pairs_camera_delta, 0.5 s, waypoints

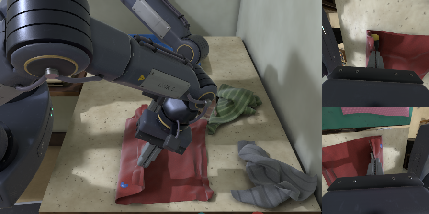R -37 122 750, -45 72 53, -89 -37 -26, 2. L -31 28 890, -46 72 53, 89 37 26, 2. Base. Camera 611, 0 -81 -59

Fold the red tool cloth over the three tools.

R: position x=+9 y=+28 z=+20 rotation rx=-0.1 ry=-6.1 rz=+8.5 grip=+1 | L: position x=+7 y=+22 z=+17 rotation rx=+0.1 ry=-6.2 rz=+8.5 grip=+1
